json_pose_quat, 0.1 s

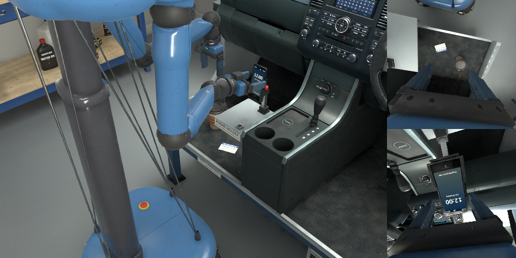R 521 -102 188, 98 -3 -20, 4 100 2, 80. L 527 151 131, 0 0 -100, 0 100 0, 88. Base. Camera -523 -1055 1051, 48 62 -61, 77 -64 -5
{"right": {"position": [0.521, -0.102, 0.188], "rotation": [0.634, 0.022, 0.773, -0.003], "gripper": 0.080}, "left": {"position": [0.527, 0.151, 0.131], "rotation": [0.002, -0.002, -1.000, -0.001], "gripper": 0.088}, "base": [0.000, 0.000, 0.000]}

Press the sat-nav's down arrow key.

{"right": {"position": [0.519, -0.116, 0.226], "rotation": [0.619, 0.155, 0.769, 0.015], "gripper": 0.040}, "left": {"position": [0.527, 0.150, 0.131]}}
